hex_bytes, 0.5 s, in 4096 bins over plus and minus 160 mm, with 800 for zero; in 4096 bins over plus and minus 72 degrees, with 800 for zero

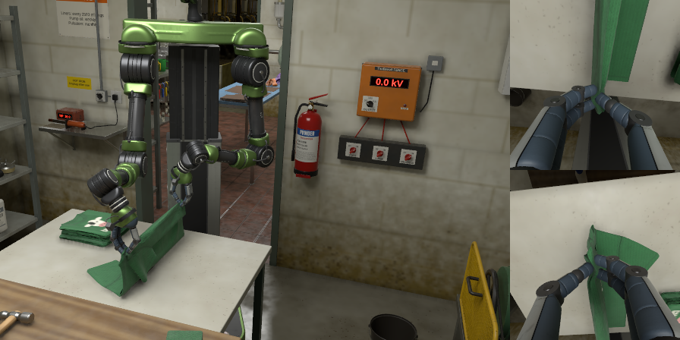R -395 800 1424, 0 100 0, -95 0 30, 0, tips 0 -11 145, 12 6 147, -12 7 147. L -268 799 1826, 0 100 0, -96 0 30, 0, tips 0 9 145, 12 -5 147, -12 -5 147. Base. Camera 1768, 1 33 94, 100 -4 0

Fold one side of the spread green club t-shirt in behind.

8078BA742800800800FFF8008008008008008008008008008028C1745800800800FFF800800800800800800800800800800800800
